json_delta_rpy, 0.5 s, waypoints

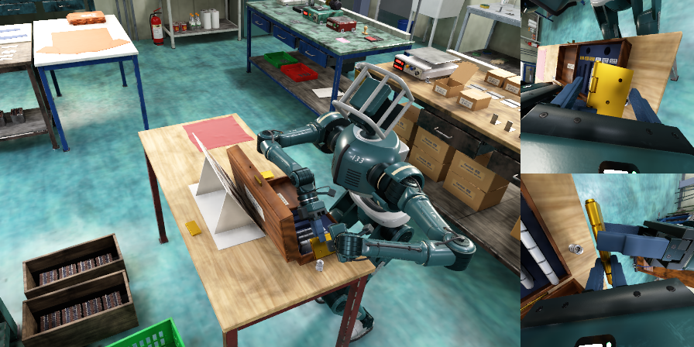R 379 240 152, 0 70 -71, 0 71 70, 14. L 334 263 145, -33 -67 -67, 0 71 -71, 84. Base. Camera 965 970 1066, -36 -73 -58, -90 43 2

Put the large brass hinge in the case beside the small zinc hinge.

{"right": {"position": {"x": -14.0, "y": -92.0, "z": 0.3}, "rotation": {"roll": -22.5, "pitch": 0.1, "yaw": 0.0}, "grip": 0.00}, "left": {"position": {"x": 14.4, "y": 72.9, "z": 28.7}}, "base": {"forward": -0.1, "left": -0.1, "turn_left": 0.0}}
